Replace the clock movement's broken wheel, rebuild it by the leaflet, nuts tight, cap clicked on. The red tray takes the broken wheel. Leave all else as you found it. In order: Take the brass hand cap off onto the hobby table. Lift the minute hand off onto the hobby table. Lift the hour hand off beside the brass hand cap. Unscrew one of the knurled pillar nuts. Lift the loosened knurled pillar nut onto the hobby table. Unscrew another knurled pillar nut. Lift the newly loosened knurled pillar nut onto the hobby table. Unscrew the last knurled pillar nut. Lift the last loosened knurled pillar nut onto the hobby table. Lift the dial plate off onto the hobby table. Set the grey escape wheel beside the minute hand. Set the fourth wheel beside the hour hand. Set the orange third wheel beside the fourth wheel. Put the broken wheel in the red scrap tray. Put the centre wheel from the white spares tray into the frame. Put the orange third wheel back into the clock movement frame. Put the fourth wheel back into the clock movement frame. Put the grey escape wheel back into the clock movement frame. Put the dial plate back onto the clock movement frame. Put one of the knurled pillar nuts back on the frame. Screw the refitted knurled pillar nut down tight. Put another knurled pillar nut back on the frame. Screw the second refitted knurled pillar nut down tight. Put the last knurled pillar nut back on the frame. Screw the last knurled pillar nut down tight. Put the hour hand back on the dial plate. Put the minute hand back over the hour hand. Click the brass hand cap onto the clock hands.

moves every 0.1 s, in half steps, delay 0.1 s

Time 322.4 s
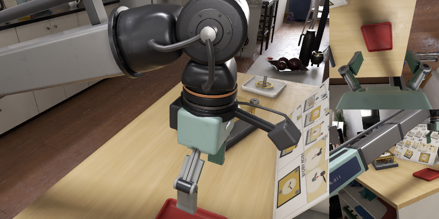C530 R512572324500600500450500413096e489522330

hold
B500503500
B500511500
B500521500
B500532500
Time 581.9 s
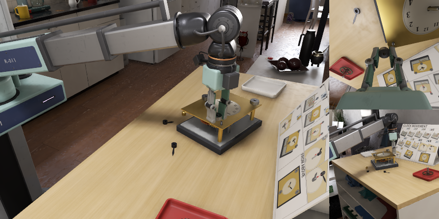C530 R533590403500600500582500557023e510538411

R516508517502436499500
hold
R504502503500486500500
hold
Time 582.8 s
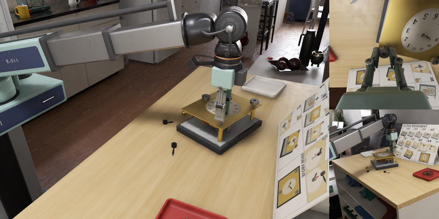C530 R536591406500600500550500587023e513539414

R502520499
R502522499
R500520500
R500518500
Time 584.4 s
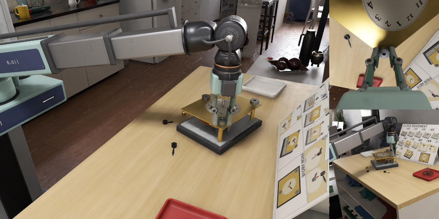C530 R537596406500600500600500498023e513544414

R500500500500662500500
R500500500500662500500
R500500500500664500500
R500500500500664500500
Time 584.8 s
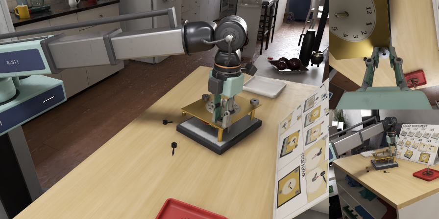C530 R536596406500600500561500421023e513544414

R500500500500664500500
R500500500500662500500
R500500500500662500500
R500500500500662500500
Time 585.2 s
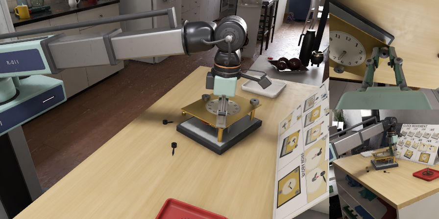C530 R536596406500600500465500406023e513544413

R500500500500664500500
R500500500500664500500
R500500500500664500500
R500500500500662500500
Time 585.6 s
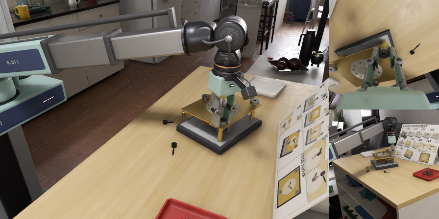C530 R536596406500600500409500459023e513544414

R500500500500662500500
R500500500500662500500
R500500500500664500500
R500500500500664500500
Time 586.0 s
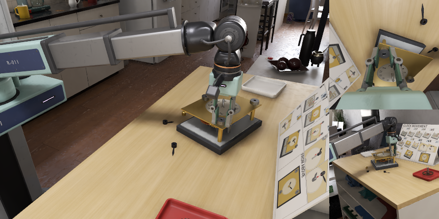C530 R537596406500600500417500555023e513544414

R500500500500664500500
R500500500500654500511
R500500500500614500500
hold
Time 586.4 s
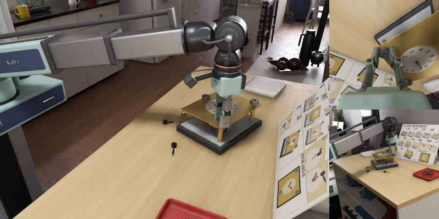C530 R537597406500600500489500599023e513544414

hold
hold
hold
hold
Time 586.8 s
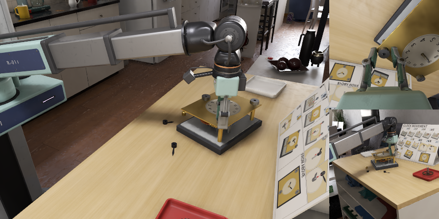C530 R537597406500600500508500600034e513544414

hold
R500500500500450500500
R500500500500400500500
R500500500500362500500
R500500500500346500500
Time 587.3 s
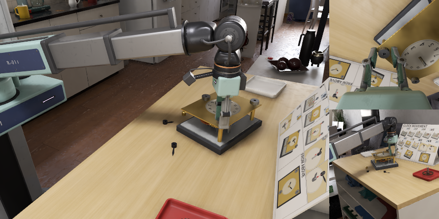C530 R537597406500600500487500599034e513544414

R500500500500340500500
R500500500500338500500
R500500500500338500500
R500500500500338500500
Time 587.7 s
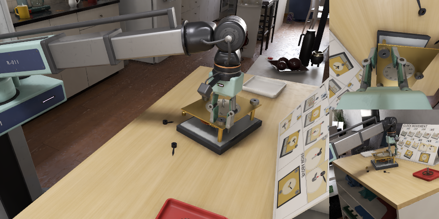C530 R537597406500600500416500555034e513544414

R500500500500338500500
R500500500500338500500
R500500500498336501500
R500500500498336501500
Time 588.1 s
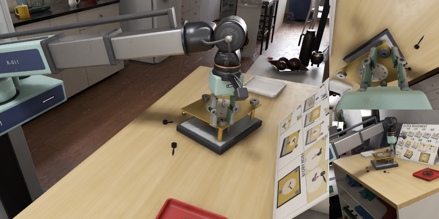C530 R537597406500600500405500469034e513544414

R500500500500336500500
R500500500500338500500
R499500498500338500500
R500500500500338500500
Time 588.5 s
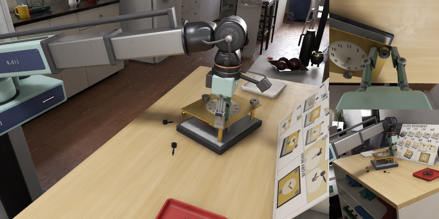C530 R537597406500600500465500406034e513544414

R500500500500338500500
R500500500500338500500
R500500500500338500500
R500500500500336500500
